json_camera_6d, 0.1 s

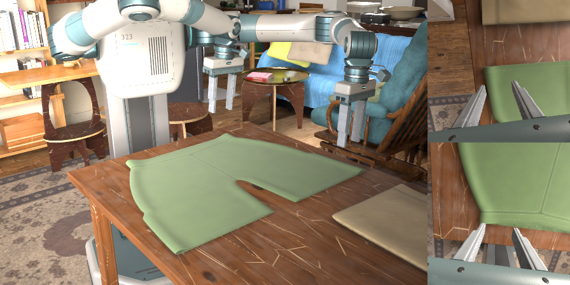R 23 -115 1479, -6 92 39, -80 19 -56, 59. L 375 -8 1254, -1 94 34, -76 21 -62, 57. Base. Camera 567, -3 -93 -37
{"right": {"position": [0.023, -0.115, 1.479], "rotation": [0.591, 0.353, -0.726, -0.804, 0.187, -0.564], "gripper": 0.059}, "left": {"position": [0.375, -0.008, 1.254], "rotation": [0.654, 0.266, -0.708, -0.756, 0.212, -0.619], "gripper": 0.057}, "base": [0.000, 0.000, 0.000]}

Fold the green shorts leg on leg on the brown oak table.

{"right": {"position": [0.039, -0.101, 1.499], "rotation": [0.592, 0.349, -0.727, -0.804, 0.195, -0.561], "gripper": 0.059}, "left": {"position": [0.384, 0.003, 1.264], "rotation": [0.654, 0.265, -0.708, -0.756, 0.214, -0.618], "gripper": 0.057}, "base": [0.000, 0.000, 0.000]}
